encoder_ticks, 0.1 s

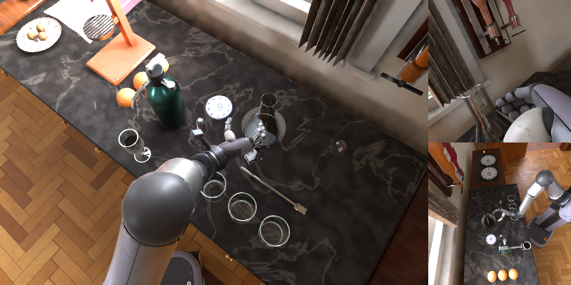R joints 152 24 -21 128 30 67 62, 465 -450 175, 91 -30 -29, -31 -95 2, 66, tips 13 0 104, 18 78 105, 3 79 105, -11 79 103. Torso joints 778. Camera 137 -369 830, 40 1 -92, -13 -99 -6
3779,2326,1805,3501,2387,2809,2749,66,13,0,104,18,78,105,3,79,105,-11,79,103,778

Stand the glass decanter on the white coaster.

3840,2425,1633,3445,2041,2709,2835,66,12,0,104,17,78,105,3,78,105,-11,79,103,778
